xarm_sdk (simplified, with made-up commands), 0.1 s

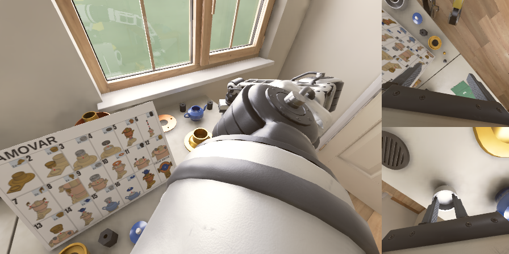R 140 -688 34, 6 -14 -99, 91 42 0, 32. L 390 103 320, 0 0 -100, 0 100 0, 110. Base. Head -66 43. Camera 74 -75 527, 30 -66 -69, -91 -41 0
right.set_servo_cartesian([140.0, -687.5, 33.9, -179.9, 8.7, 115.1])
right.set_gripper_position(250)
left.set_servo_cartesian([389.9, 102.7, 320.3, -180.0, 0.0, -179.9])
left.set_gripper_position(850)
base.move(0.0, 0.0, 0.0)
head.move(-65.5, 43.4)

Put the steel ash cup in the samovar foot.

right.set_servo_cartesian([145.8, -673.9, 58.0, -179.9, 8.7, 117.6])
right.set_gripper_position(326)
left.set_servo_cartesian([389.8, 102.8, 320.3, -180.0, 0.0, -180.0])
